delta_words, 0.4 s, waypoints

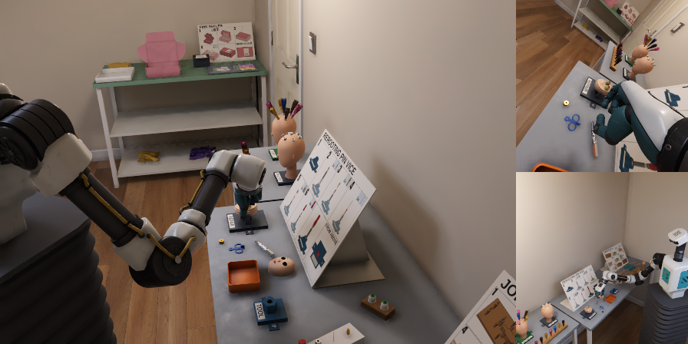R -67 665 1148, -3 100 9, -7 -9 99, 5, tips 18 32 106, 18 62 108, 6 43 74, -10 40 66, -21 39 59. Base. Camera 778, -2 42 91, 100 4 0

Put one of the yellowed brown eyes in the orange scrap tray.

R right 0 open 47t500464519i497537518m500500500r500500500l500500500 B500500500
